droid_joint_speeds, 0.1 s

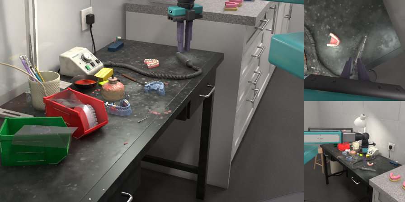R joints -26 87 91 0 -87 20, 595 270 72, 0 0 -100, 11 -99 0, 20. Torso joints 617. Camera -851 1007 587, 84 -35 -42, -38 -93 2

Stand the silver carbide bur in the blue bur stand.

[-0.43, -0.01, -0.091, -0.03, -0.06, -1.03, 0.89, 0.000]
